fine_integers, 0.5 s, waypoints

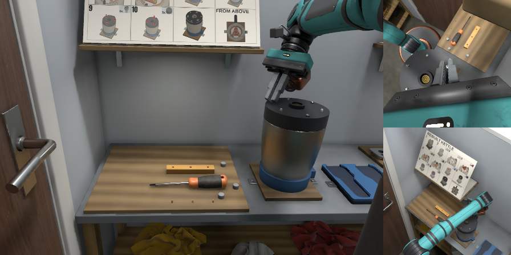R 486 147 243, -49 29 -82, 50 86 0, 7. Base. Camera -226 185 451, 89 22 -41, 25 -97 3
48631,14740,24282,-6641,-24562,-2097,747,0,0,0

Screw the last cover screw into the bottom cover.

48625,14785,24319,-18144,-19166,-5697,0,8,4,2
